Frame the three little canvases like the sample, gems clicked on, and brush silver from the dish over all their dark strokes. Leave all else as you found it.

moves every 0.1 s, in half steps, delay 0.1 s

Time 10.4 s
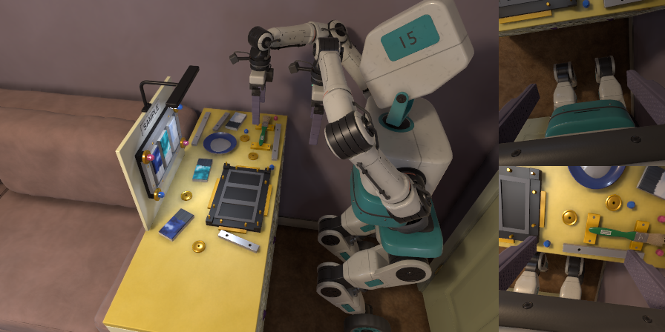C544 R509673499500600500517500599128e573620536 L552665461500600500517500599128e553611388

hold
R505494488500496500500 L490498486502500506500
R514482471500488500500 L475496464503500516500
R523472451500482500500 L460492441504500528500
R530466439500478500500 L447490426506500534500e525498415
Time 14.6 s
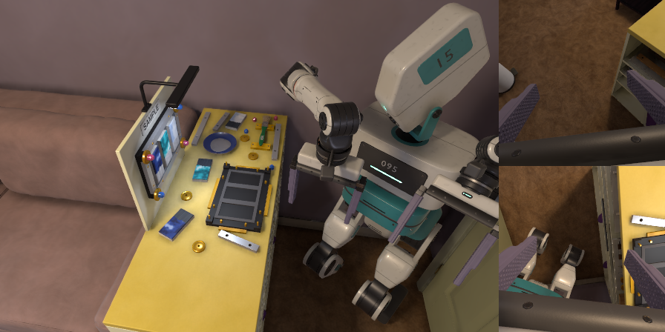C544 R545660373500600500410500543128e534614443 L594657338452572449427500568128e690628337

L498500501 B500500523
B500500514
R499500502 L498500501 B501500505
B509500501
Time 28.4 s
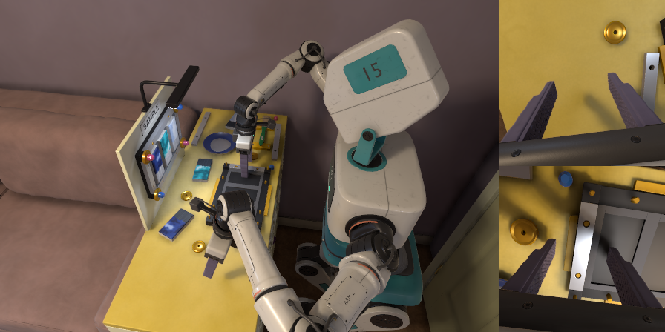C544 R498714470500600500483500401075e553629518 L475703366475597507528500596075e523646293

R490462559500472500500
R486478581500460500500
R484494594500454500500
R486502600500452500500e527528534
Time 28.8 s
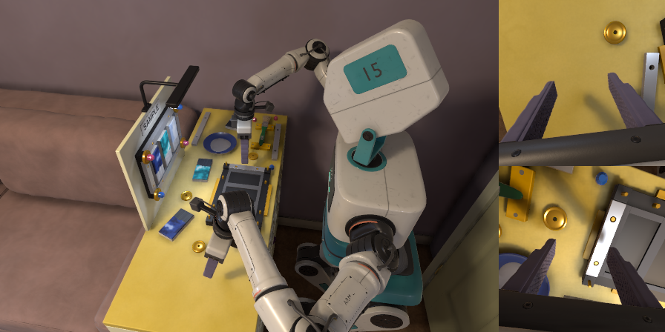C544 R496707484500600500507500400075e559633526 L475703366475597507528500596075e523646293

R484500601500450500500e525524528
R483498599502450501500e518524524
R483500599502450501500e512524519
R483502599502450499500e508522514
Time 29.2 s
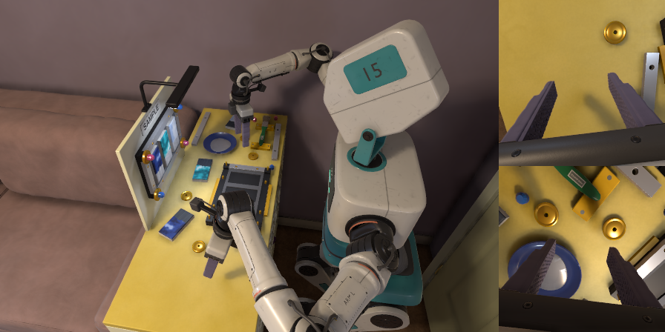C544 R493707504500600499539500408075e563638531 L475703366475597507528500596075e523646293

R483500599502450499500e505520511
R485500598502450499500e500518508
R483500599502450501500e495516504
R483502599502450501500e487514500
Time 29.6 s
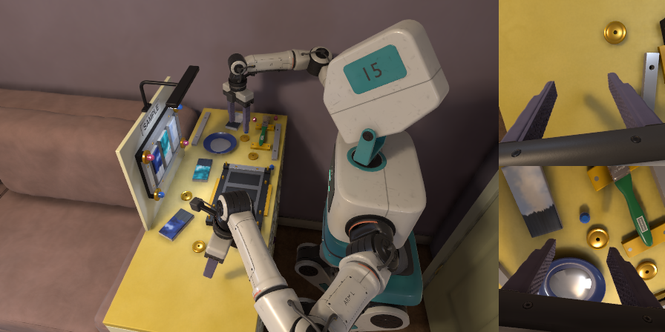C544 R489707529500600499574499433075e564643534 L475703366475597507528500596075e523646293

R484504594502452499500
R488516572502462499500
R491526548502474501500
R494516523
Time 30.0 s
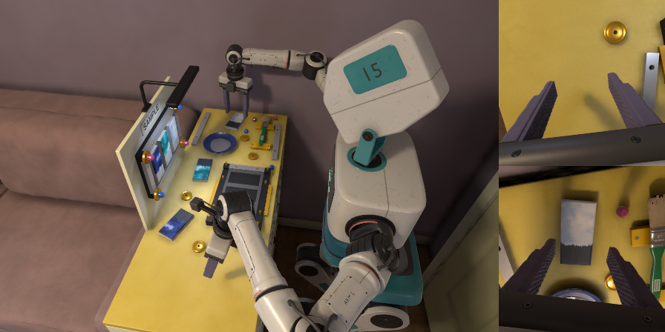C544 R487710547500600499591499459075e560647533 L475703366475597507528500596075e523646293

R498504507
R498500501500498500500
hold
R499500498
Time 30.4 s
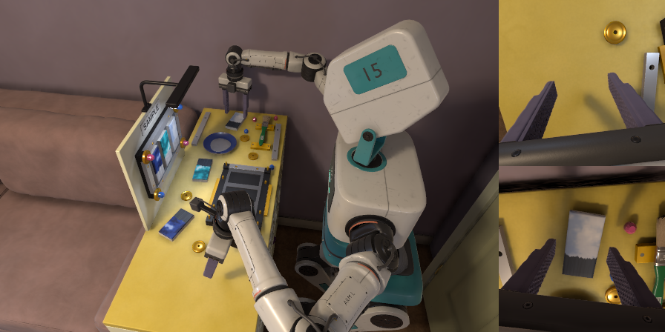C544 R486711549500600500593500463075e559648533 L475703366475597507528500596075e523646293

hold
hold
R501514496500502500500
R502526491
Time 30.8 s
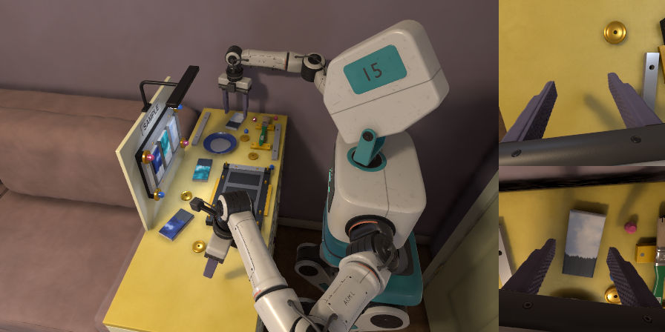C544 R486711549500600500593500463075e560648533 L475703366475597507528500596075e523646293

R500530494
R499528498
R500526500
R500520500
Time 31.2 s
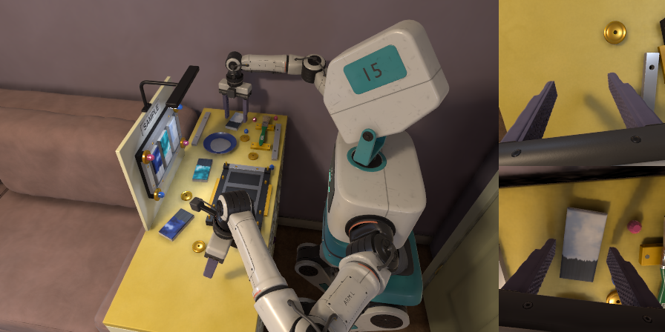C544 R486718548500600500593500462075e560650534 L475703366475597507528500596075e523646293

R500512500
hold
hold
hold
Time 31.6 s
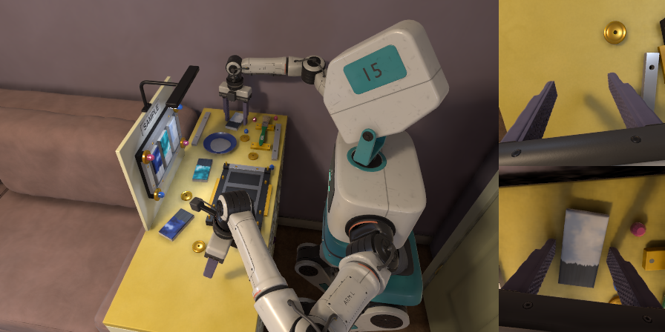C544 R486720548500600500593500462075e560651534 L475703366475597507528500596075e523646293

R500500500500500500476
hold
hold
hold
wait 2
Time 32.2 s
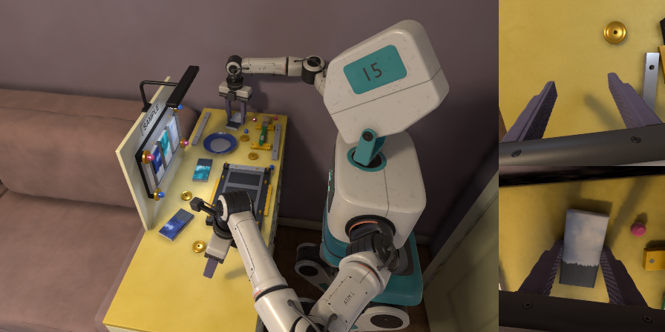C544 R486720548500600500593500462053e560651534 L475703366475597507528500596075e523646293

hold
hold
R500498500500500500496
hold
hold
R500500500
hold
hold
R500500500500500500506
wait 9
R500478500
R501456496500498500500
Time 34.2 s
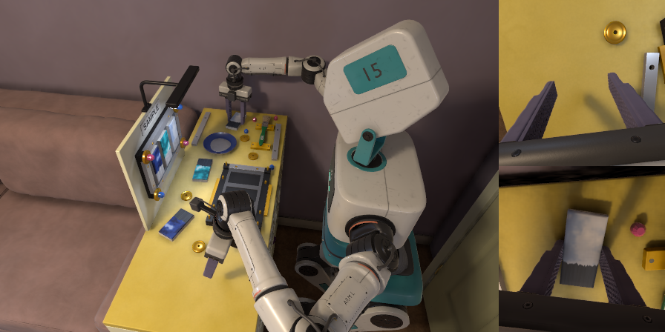C544 R486719548500600500593500462051e560650534 L475703366475597507528500596075e523646293

R503444474502486499500
R506446450502472499500
R511466424500456500500e515476500
R513488404500446500500e513482500
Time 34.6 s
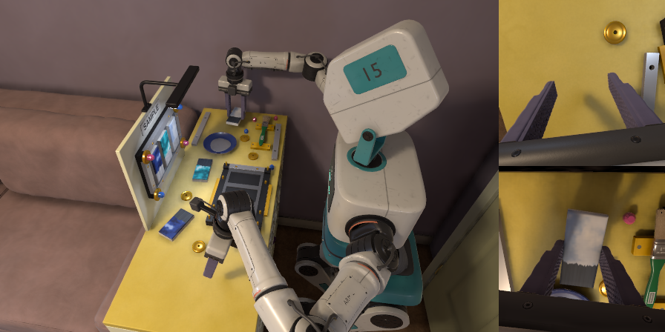C544 R487708540500600501597501477051e563645534 L475703366475597507528500596075e523646293

R514498398502442499500e504490499
R511500397499442498500e499492496
R511500397499442498500e491490492
R512500399500442500500e488490489
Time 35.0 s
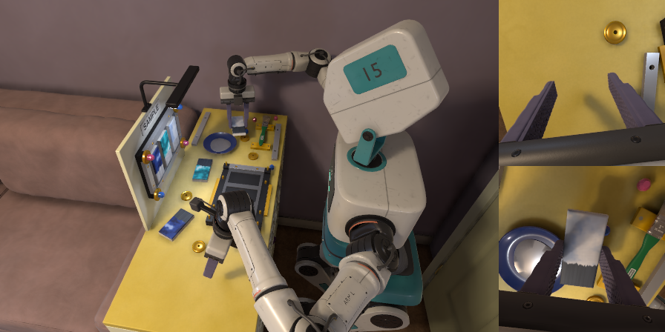C544 R490707517500600502598500522051e562643533 L475703366475597507528500596075e523646293

R512500399500442500500e483490486
R513500396500442500500e478490483
R513500396500442500500e473488479
R512500399500442500500e469488474
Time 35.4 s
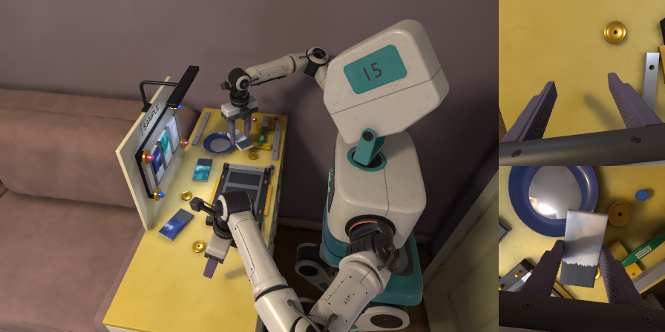C544 R492707497498600503582500558051e559641530 L475703366475597507528500596075e523646293

R512500399498442501500e466488470
R511500397498442501500
R511504397500444500500
R512512405500446500500
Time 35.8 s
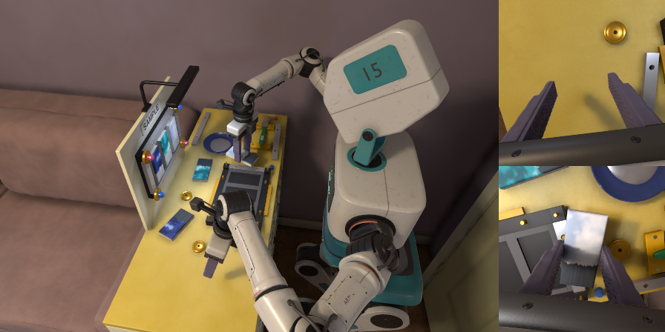C544 R494707471497600502543500590051e549638521 L475703366475597507528500596075e523646293

R508524429498460501500
R504534457498476501500 L500500500
R503526482
hold
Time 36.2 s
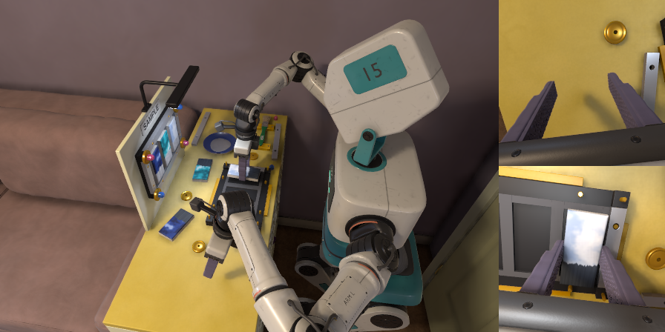C544 R496713457496600501517500598051e543640517 L475703366475597507528500596075e523646293

R500500500
R500498500500500500500
R500500500
R499508502
R499514502499502498500e499500498
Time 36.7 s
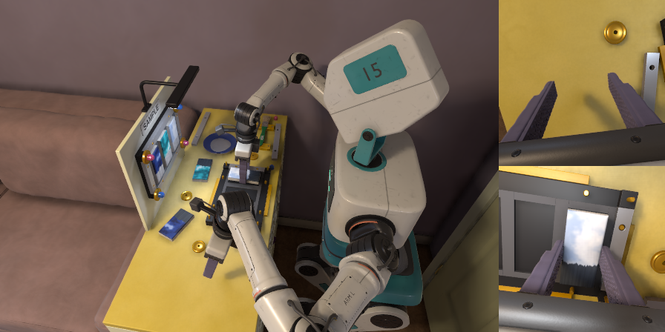C544 R496713457496600501517500598051e543640517 L475703366475597507528500596075e523646293

R502512501
R504506499499500498500
R502504499498500494500
R500504500500500492500
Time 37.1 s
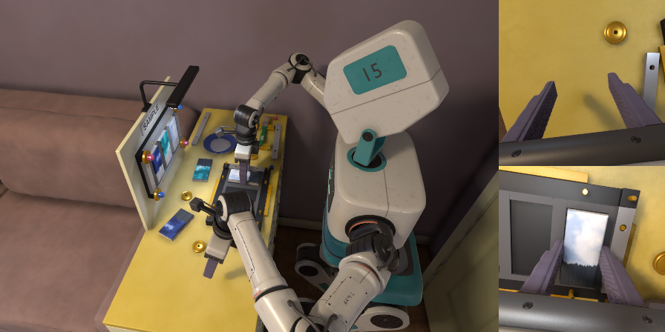C544 R496716457498600500518500598051e542640517 L475703366475597507528500596075e523646293

hold
R500500500499500498500
hold
hold
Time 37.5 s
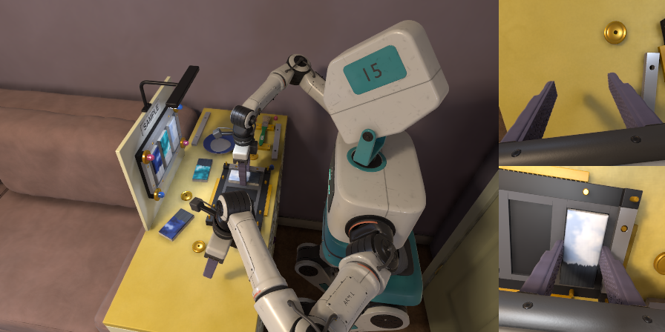C544 R496716457502600500518500598051e542641516 L475703366475597507528500596075e523646293

R500500500500500500510
R500500500500500500505
hold
hold
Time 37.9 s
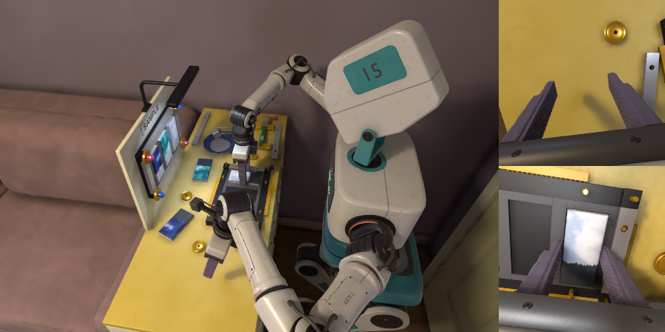C544 R496716457502600499518500598061e542641516 L475703366475597507528500596075e523646293

hold
hold
R500498500
R500480500
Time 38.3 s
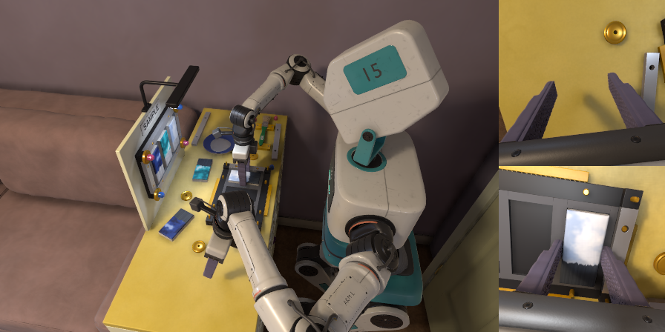C544 R496716457502600499518500598056e542641516 L475703366475597507528500596075e523646293

R500466500
R500476500
R500492500
hold
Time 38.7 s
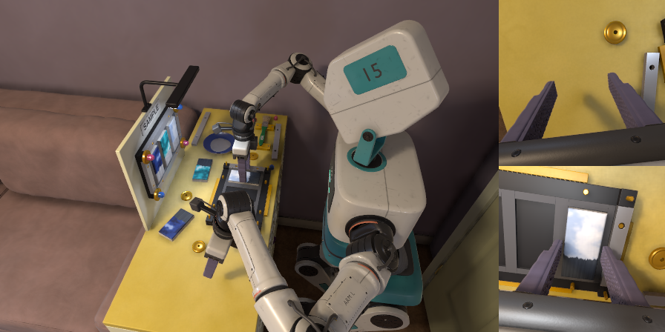C544 R496711457502600499518500598056e542639516 L475703366475597507528500596075e523646293

hold
R490480515501510504529
R477462536502520508500
R463470559503534512500
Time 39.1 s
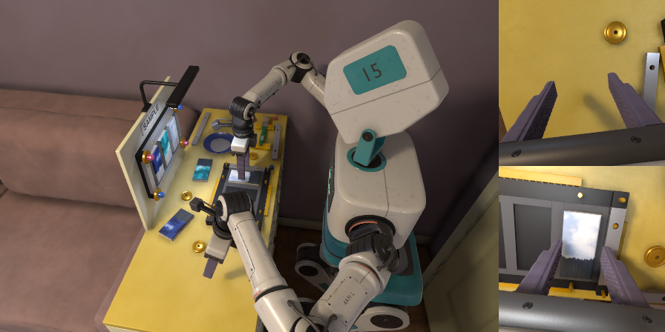C544 R494707461499600500525500597056e545638517 L475703366475597507528500596075e523646293

R452488579506546513500e525492520
R447496589506550515500e522494517
R447498589508552514500e514498513
R447500591510552514500e506500507
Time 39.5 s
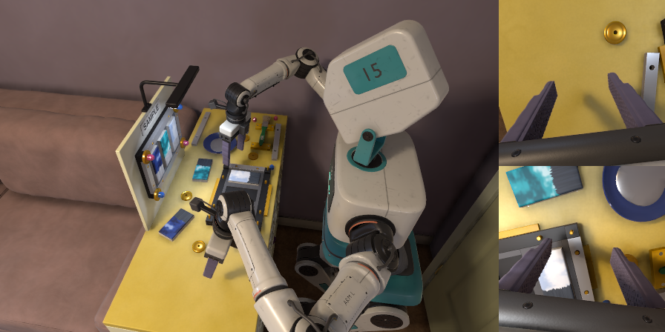C544 R483705480490599507559500580085e549637521 L475703366475597507528500596075e523646293

R447500591512552513500
R449500590514550513500
R450500592514550511500
R452498591515552508500
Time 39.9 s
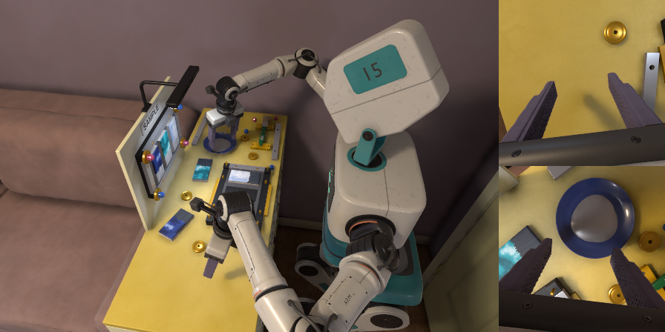C544 R472705501487597521586500551085e547637520 L475703366475597507528500596075e523646293

R452498591517552508500
R453498589517550508500
R455498588516548506500
R461500578515544502500
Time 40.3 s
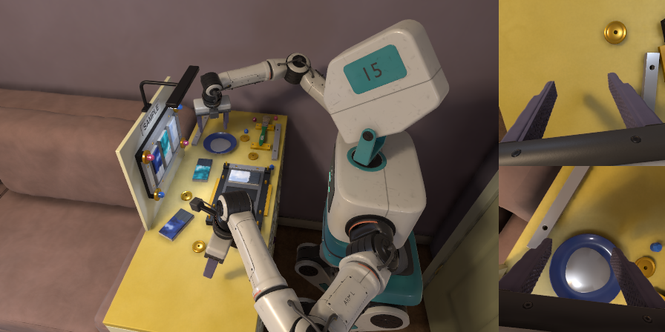C544 R462705521495593537599500514085e538640512 L475703366475597507528500596075e523646293

R467502564515536500500
R471504557513532500500
R476514547511526501500
R481526535509520502500
